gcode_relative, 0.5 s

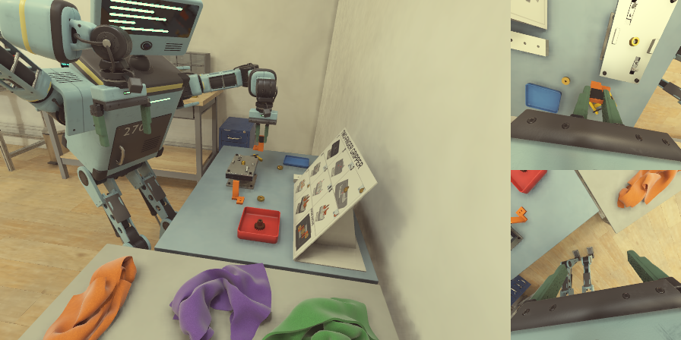R 407 -288 293, 0 0 -100, 0 -100 0, 110. L 510 251 154, 0 0 -100, -93 -38 0, 21. Base. Camera 988 -684 531, -42 79 -45, 87 50 7

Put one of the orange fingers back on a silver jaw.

T2 G91 G1 X-4.5 Y-75.4 Z5.1 A0.0 B0.0 C0.0 S10.2
